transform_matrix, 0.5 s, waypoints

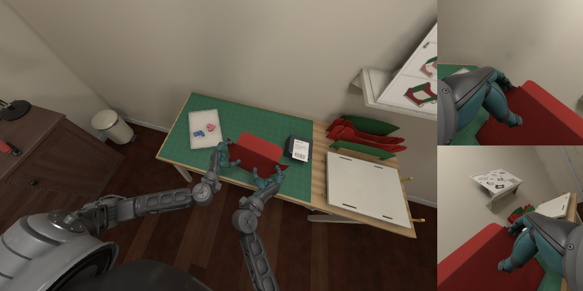R 466 -66 176, 88 39 -28, 45 -88 18, 72, tips 15 4 124, 23 91 125, 6 90 125, -10 40 66. L 475 90 177, 80 -53 -28, -59 -79 -18, 72, tips 15 -3 124, 24 -91 125, 7 -90 125, -10 -40 66. Base. Camera 215 29 771, 39 20 -90, 46 -89 0
right matrix: 0.177 0.449 0.876 0.466 0.281 -0.876 0.392 -0.066 0.943 0.176 -0.281 0.176; gripper: 0.072; thumb: 0.015 0.004 0.124; index: 0.023 0.091 0.125; middle: 0.006 0.090 0.125; ring: -0.010 0.040 0.066
left matrix: 0.123 -0.589 0.798 0.475 -0.309 -0.787 -0.534 0.090 0.943 -0.181 -0.279 0.177; gripper: 0.072; thumb: 0.015 -0.003 0.124; index: 0.024 -0.091 0.125; middle: 0.007 -0.090 0.125; ring: -0.010 -0.040 0.066
base: 0.000 0.000 0.000

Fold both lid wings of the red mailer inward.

right matrix: 0.243 0.535 0.809 0.491 0.263 -0.839 0.476 -0.050 0.934 0.097 -0.345 0.171; gripper: 0.061; index: 0.024 0.089 0.126; ring: -0.010 0.041 0.066
left matrix: 0.188 -0.667 0.721 0.497 -0.302 -0.737 -0.604 0.069 0.935 -0.104 -0.340 0.172; gripper: 0.061; index: 0.024 -0.090 0.125
